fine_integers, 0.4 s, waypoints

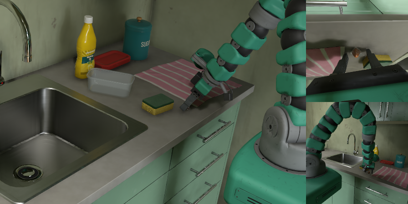R 464 -220 20, 49 11 -87, -23 97 -1, 55. Camera -250 1167 797, 47 -76 -45, -81 -57 13
46367,-21951,1964,-3092,26030,750,5500

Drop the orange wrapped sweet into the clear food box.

46497,-21949,1745,-3083,26025,724,1600
